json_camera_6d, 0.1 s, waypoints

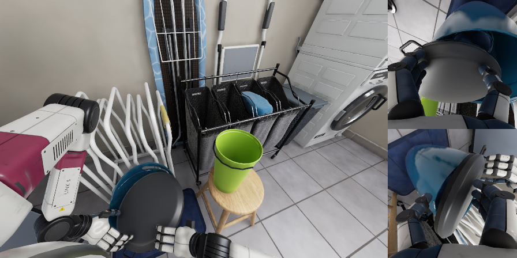R -96 410 504, -69 32 65, -72 -38 -58, 81, tips 0 -51 145, 23 47 147, 0 47 146, -23 49 147. L -300 402 532, 40 56 72, -63 -41 66, 105, tips 0 65 144, 23 -60 147, 0 -58 147, -23 -64 147. Camera 1129, 0 -74 -67
{"right": {"position": [-0.096, 0.410, 0.504], "rotation": [-0.067, 0.868, -0.491, -0.721, -0.382, -0.578], "gripper": 0.081, "thumb": [0.000, -0.051, 0.145], "index": [0.023, 0.047, 0.147], "middle": [0.000, 0.047, 0.146], "ring": [-0.023, 0.049, 0.147]}, "left": {"position": [-0.300, 0.402, 0.532], "rotation": [-0.670, 0.718, -0.189, -0.627, -0.410, 0.663], "gripper": 0.105, "thumb": [0.000, 0.065, 0.144], "index": [0.023, -0.060, 0.147], "middle": [0.000, -0.058, 0.147], "ring": [-0.023, -0.064, 0.147]}}

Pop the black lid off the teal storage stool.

{"right": {"position": [-0.095, 0.410, 0.506], "rotation": [-0.133, 0.863, -0.488, -0.671, -0.441, -0.597], "gripper": 0.080, "thumb": [0.000, -0.049, 0.145], "index": [0.023, 0.047, 0.147], "middle": [0.000, 0.046, 0.147], "ring": [-0.023, 0.047, 0.147]}, "left": {"position": [-0.299, 0.404, 0.534], "rotation": [-0.679, 0.708, -0.196, -0.624, -0.415, 0.662], "gripper": 0.103, "thumb": [0.000, 0.063, 0.145], "index": [0.023, -0.061, 0.147], "middle": [0.000, -0.056, 0.148], "ring": [-0.023, -0.064, 0.147]}}
